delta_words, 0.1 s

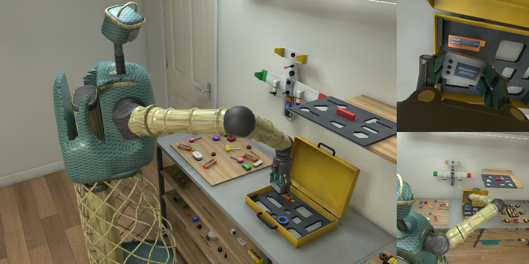R 383 1088 1507, 0 100 0, 39 0 -92, 78. Base. Camera 1188, -1 46 89, 100 2 0

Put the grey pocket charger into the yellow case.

R right 37 near 35 ccw 3 close 10 B500500500
